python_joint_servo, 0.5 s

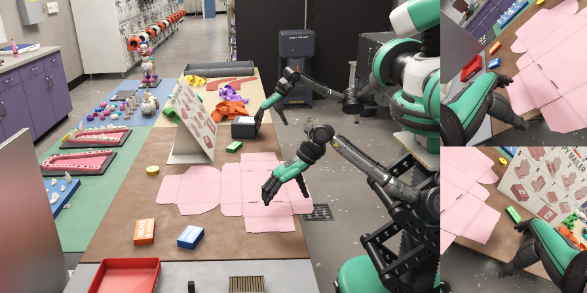R joints 23 43 -2 113 41 -93 23, 496 -326 908, -13 6 -99, 99 -9 -13, 96, tips 15 -12 123, 21 106 124, 4 106 125, -13 107 122, -28 104 102. L joints 28 33 -19 116 25 -91 30, 514 211 884, -5 -1 -100, -100 -1 5, 96, tips 15 12 123, 21 -106 124, 4 -106 125, -13 -107 122, -28 -104 102. Torso joints 243. Base. Camera 663 1177 1476, 4 -92 -40, -100 -1 -5
right.servo_j([0.407, 0.757, -0.038, 1.975, 0.707, -1.615, 0.409])
right.gripper.move(0.096)
right.move_thumb(0.015, -0.012, 0.123)
right.move_index(0.021, 0.106, 0.124)
right.move_middle(0.004, 0.106, 0.125)
right.move_ring(-0.013, 0.107, 0.122)
right.move_little(-0.028, 0.104, 0.102)
left.servo_j([0.494, 0.576, -0.328, 2.023, 0.439, -1.580, 0.515])
left.gripper.move(0.096)
left.move_thumb(0.015, 0.012, 0.123)
left.move_index(0.021, -0.106, 0.124)
left.move_middle(0.004, -0.106, 0.125)
left.move_ring(-0.013, -0.107, 0.122)
left.move_little(-0.028, -0.104, 0.102)
torso.move(0.243)
base.move(0.000, 0.000, 0.000)

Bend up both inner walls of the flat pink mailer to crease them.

right.servo_j([0.518, 0.577, -0.316, 1.999, 0.483, -1.562, 0.470])
left.servo_j([0.496, 0.576, -0.327, 2.023, 0.440, -1.582, 0.515])
